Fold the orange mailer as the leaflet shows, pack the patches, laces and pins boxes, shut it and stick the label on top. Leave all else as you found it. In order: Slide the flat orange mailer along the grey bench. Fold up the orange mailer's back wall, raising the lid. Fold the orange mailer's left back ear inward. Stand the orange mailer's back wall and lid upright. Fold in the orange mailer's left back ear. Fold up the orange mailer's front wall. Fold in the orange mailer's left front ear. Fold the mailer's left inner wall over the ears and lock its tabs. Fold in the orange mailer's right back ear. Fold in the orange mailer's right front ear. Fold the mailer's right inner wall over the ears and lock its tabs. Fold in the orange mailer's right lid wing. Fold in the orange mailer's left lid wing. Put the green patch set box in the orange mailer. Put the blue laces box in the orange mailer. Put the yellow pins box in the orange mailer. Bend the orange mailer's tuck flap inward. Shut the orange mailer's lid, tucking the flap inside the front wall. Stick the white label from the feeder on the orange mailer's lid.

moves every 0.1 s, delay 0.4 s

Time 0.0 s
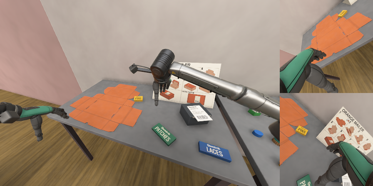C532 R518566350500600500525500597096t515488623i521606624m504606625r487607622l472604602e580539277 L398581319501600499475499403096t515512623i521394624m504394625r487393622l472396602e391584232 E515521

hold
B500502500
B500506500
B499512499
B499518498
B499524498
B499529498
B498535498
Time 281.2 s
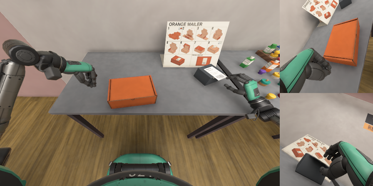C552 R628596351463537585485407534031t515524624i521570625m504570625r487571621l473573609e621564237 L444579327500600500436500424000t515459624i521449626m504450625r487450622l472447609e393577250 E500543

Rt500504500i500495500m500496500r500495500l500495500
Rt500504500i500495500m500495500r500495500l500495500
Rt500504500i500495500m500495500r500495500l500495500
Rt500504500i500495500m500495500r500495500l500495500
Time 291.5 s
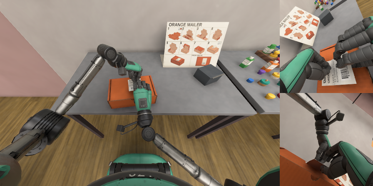C552 R496586330486537592495407537019t515527624i521562625m504561625r487561621l473561609e575601230 L494593347501600502412502453000t513456623i521450625m504451625r487450622l472447609e422579279 E500543

R500500498t499502500
R501500495t499502500
R501499492t500503500
R501498491t500504499
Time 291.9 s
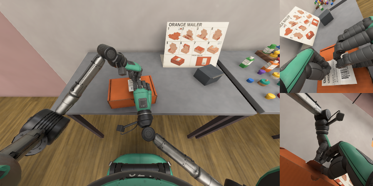C552 R496586330486537592495407537021t515526625i521562626m504562625r487563622l473565609e575601230 L494593347501600502412502453000t513456623i521450625m504451625r487450622l472447609e422579279 E500543

R501498489t500505499
R501497486
R501495482t500506498
R503493482t499506498
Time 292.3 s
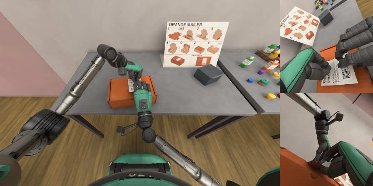C552 R496586329487537592495407537021t515526625i521562626m504562625r487563622l473565609e575601228 L494593347501600501412502453000t513456623i521450625m504451624r487450622l472447609e422579279 E500543

R507491483
R517490487
R533491499t500501500
R545491507
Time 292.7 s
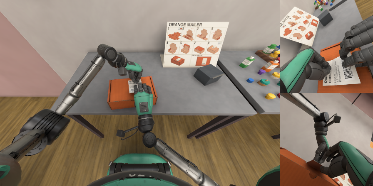C552 R497586325487537592495407537020t515527625i521562626m504562625r487563622l473565609e577600226 L495593346501600501411502454000t514456623i521450625m504451624r487450622l472447609e422579279 E500543

R551490510t501499501 L497516502
R541491509e537478500
R521495506
hold
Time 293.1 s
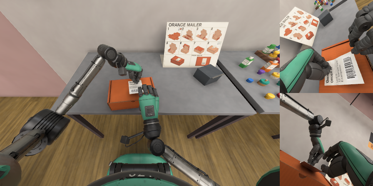C552 R504582320486537592495407537015t514532624i521562626m504562625r487563622l473565609e584597222 L495593347502600501412502453000t514456623i521450625m504451624r487450622l472447609e422579279 E500543

hold
hold
hold
hold
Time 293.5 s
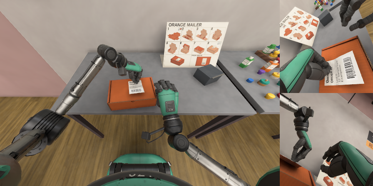C552 R519578322486537592495407537016t515531625i521562626m504562625r487563622l473565609e598589221 L494593347501600501412502453000t514456623i521450625m504451624r487450622l472447609e422579279 E500543

R499502504
R499503505
hold
hold
R500501503
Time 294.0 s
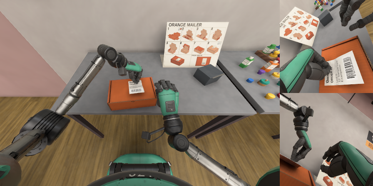C552 R520578322486537592495407537016t515531625i521562626m504562625r487563622l473565609e598589221 L494593347502600501412502453000t514456623i521450625m504451624r487450622l472447609e422579279 E500543

hold
R504500504t500496500i500504500m500504501r500504500l499504500 L497514502
R514497505t500491500i500510500m500510501r500509500l499509500 L497510502
R524495505t500486500i500514500m500514501r500510500l500512500 L497505501
R528494505t500486500i500514500m500514500r500511500l500514500 L497501499
R528493505r500510500l500509500 L498498494t504484493
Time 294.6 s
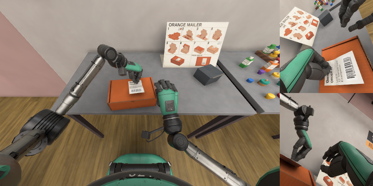C552 R520579323486537592495407537016t515531625i521562626m504562625r487563622l473565609e598590221 L494593347502600501412502453000t514456623i521450625m504451624r487450622l472447609e422579279 E500543

R528492504 L500496483499500501500t503486494i499510496
R526493503 L501496475499501501500
R520495502 L502500471499501502500t504484493i499511495
R513497501 L503504473
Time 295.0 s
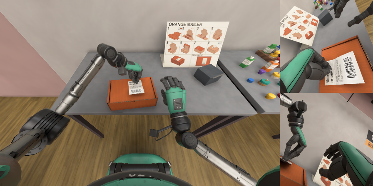C552 R528577324486537592495407537043t515518625i521576626m504576626r487574622l473578610e605584220 L494592346501600500412501453000t514455623i521449626m504451625r487450622l472447609e422579278 E500543

R506498501 L503507477
L502509483
L501508491t502491496i500508497m500502499
L500509496t501500499i501502499m500500501
